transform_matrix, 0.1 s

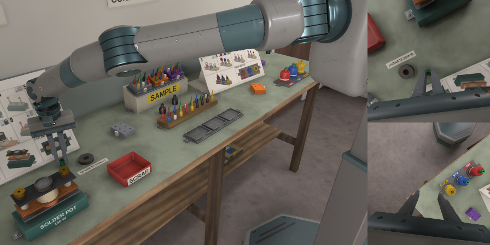R 591 -599 199, 0 0 -100, 48 88 0, 62. L 443 826 25, 0 0 -100, -1 100 0, 14. Base. Camera -453 846 651, 75 -41 -52, -47 -88 0
right matrix: -0.876 0.482 0.000 0.591 0.482 0.876 -0.003 -0.599 -0.001 -0.003 -1.000 0.199; gripper: 0.062
left matrix: -1.000 -0.006 -0.003 0.443 -0.006 1.000 0.001 0.826 0.003 0.001 -1.000 0.025; gripper: 0.014
base: 0.000 0.000 0.000

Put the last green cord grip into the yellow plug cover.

right matrix: -0.876 0.482 0.000 0.591 0.482 0.876 -0.002 -0.599 -0.001 -0.001 -1.000 0.199
left matrix: -1.000 -0.006 -0.003 0.442 -0.006 1.000 0.002 0.823 0.003 0.002 -1.000 0.045; gripper: 0.009
